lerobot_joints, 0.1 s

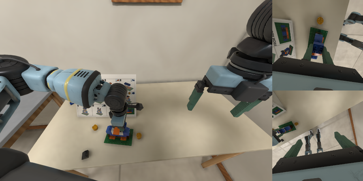R joints 122 39 -64 116 -71 114 -97, 397 -171 359, 0 0 -100, 0 -100 0, 110. L joints 126 35 -110 120 90 -74 -1, 409 128 138, 0 0 -100, -100 -10 0, 30. Torso joints 416. Base. Camera 192 16 571, 74 15 -65, 19 -98 0
{"right_j1.pos": 122.0, "right_j2.pos": 39.0, "right_j3.pos": -63.6, "right_j4.pos": 116.2, "right_j5.pos": -70.8, "right_j6.pos": 114.5, "right_j7.pos": -97.5, "right_grip.pos": 100, "left_j1.pos": 126.1, "left_j2.pos": 34.9, "left_j3.pos": -109.6, "left_j4.pos": 120.3, "left_j5.pos": 90.3, "left_j6.pos": -73.7, "left_j7.pos": -0.6, "left_grip.pos": 28, "t1.pos": 415.6, "forward.pos": 0.0, "left.pos": 0.0, "turn_left.pos": 0.0}

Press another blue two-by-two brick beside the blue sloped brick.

{"right_j1.pos": 122.0, "right_j2.pos": 39.0, "right_j3.pos": -63.6, "right_j4.pos": 116.2, "right_j5.pos": -70.8, "right_j6.pos": 114.5, "right_j7.pos": -97.5, "right_grip.pos": 100, "left_j1.pos": 125.0, "left_j2.pos": 34.6, "left_j3.pos": -110.4, "left_j4.pos": 119.8, "left_j5.pos": 89.0, "left_j6.pos": -73.3, "left_j7.pos": -0.5, "left_grip.pos": 19, "t1.pos": 415.5, "forward.pos": 0.0, "left.pos": 0.0, "turn_left.pos": 0.0}
